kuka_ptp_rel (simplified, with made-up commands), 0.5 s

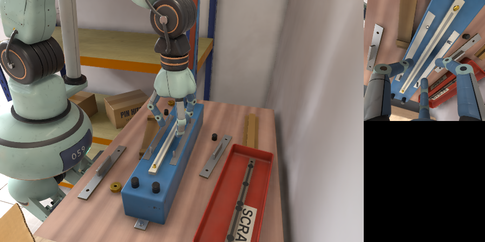R joints 2 7 116 1 47 -7, 388 -14 117, 0 0 -100, 100 7 0, 52, tips 0 -34 146, 30 17 147, -29 17 147. Torso joints 208. Base. Camera 570 -490 453, -28 79 -54, 94 33 1

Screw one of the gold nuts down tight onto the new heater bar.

PTP_REL {A1 -6.67, A2 -6.13, A3 5.96, A4 -1.74, A5 0.05, A6 -9.95}
GRIP(33.1)
SET_thumb({thumb_x 0.0, thumb_y 6.3, thumb_z 0.0})
SET_index({index_x -6.4, index_y -3.5, index_z -1.0})
SET_middle({middle_x 6.9, middle_y -4.0, middle_z -1.0})
